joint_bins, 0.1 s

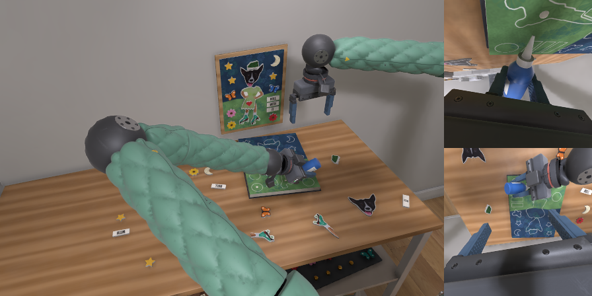R joints 104 34 -88 103 -77 97 -109, 738 -57 274, 0 0 -100, 0 100 0, 110. L joints 113 31 -133 115 35 5 38, 707 -61 67, 15 -83 -54, 95 -2 30, 37. Torso joints 558. Base. Camera 5 417 835, 76 -19 -63, -29 -96 -7

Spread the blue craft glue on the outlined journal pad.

128 128 128 128 128 128 128 255 122 125 135 129 128 120 128 75 128 128 128 128
